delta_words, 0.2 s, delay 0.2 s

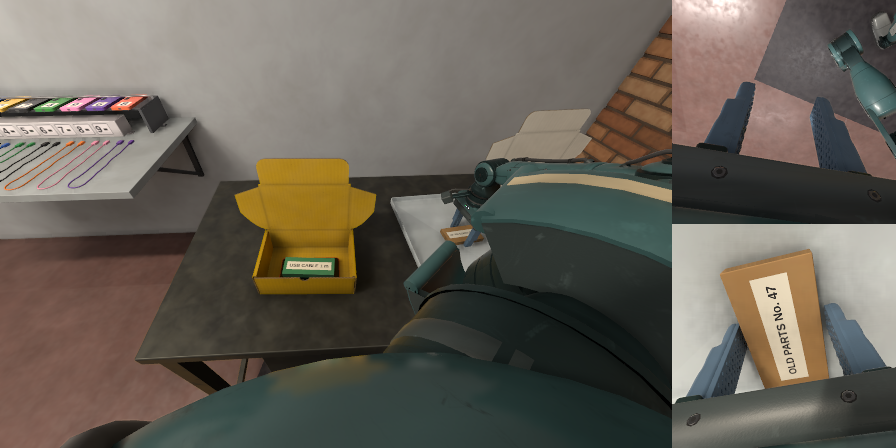R 369 533 500, 0 100 0, -19 0 98, 64. L -433 221 -14, -1 100 0, 100 1 -4, 46. Base. Head -43 45. Camera 550, 0 70 71, 100 0 0

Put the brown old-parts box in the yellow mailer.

R right 0 tipaway 0 close 5 L right 0 B500500500
